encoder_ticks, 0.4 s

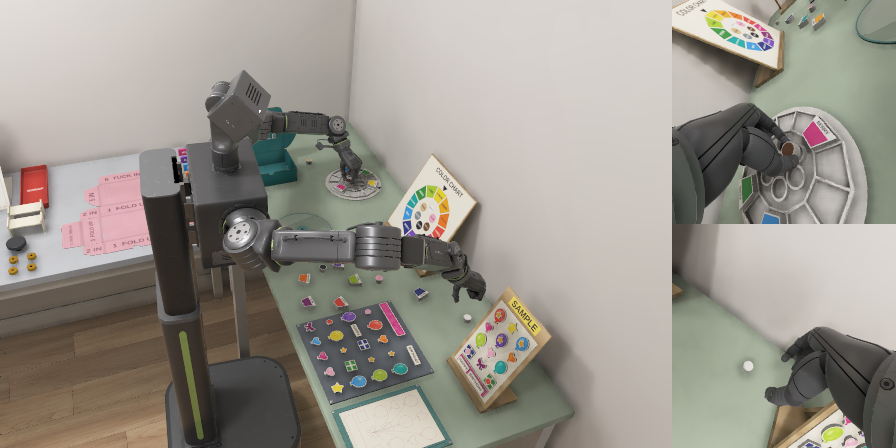R joints -63 144 33 88 76 -27 65, 633 -267 122, 0 0 -100, 100 -1 0, 26, tips 13 12 104, 13 66 105, 5 36 63, -8 33 56, -18 33 50. L joints 51 64 -61 62 116 -64 -78, 520 443 27, 0 0 -100, -51 86 0, 9, tips 13 -24 104, 13 -53 105, 6 -38 52, -8 -35 47, -18 -35 42. Torso joints 730. Base. Camera -49 -1219 1265, 24 74 -64, 96 -27 5
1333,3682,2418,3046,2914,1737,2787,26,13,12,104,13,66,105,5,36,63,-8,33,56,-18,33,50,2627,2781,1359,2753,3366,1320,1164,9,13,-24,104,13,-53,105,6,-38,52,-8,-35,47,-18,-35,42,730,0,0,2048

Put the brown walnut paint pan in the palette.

1333,3682,2418,3046,2914,1737,2788,27,13,12,104,13,66,105,6,36,62,-8,33,56,-18,33,50,2618,2771,1361,2740,3367,1326,1153,0,14,-36,101,14,-41,101,6,-38,52,-8,-34,48,-18,-35,42,730,0,0,2048
